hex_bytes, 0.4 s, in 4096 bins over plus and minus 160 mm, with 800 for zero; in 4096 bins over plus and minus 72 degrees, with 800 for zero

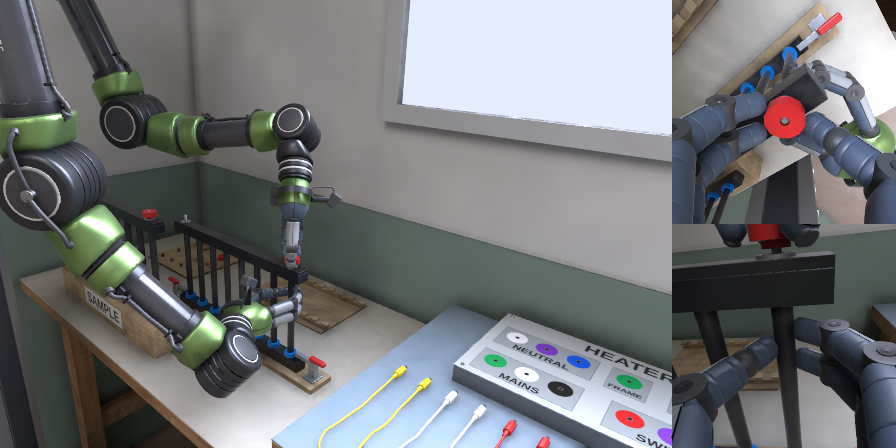R -75 444 834, 57 0 82, 82 0 -57, 8, tips 0 -12 144, 12 13 146, -12 13 146. L -72 367 839, -5 100 4, 8 4 -100, 24, tips 0 22 145, 12 -20 146, -12 -19 146. Base. Camera 619, 1 34 94, 100 -3 0

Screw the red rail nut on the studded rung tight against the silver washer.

800800800800800800FFF80080080080080080080080080080580E7FC8037FC3CECED800800800800800800800800800800800800
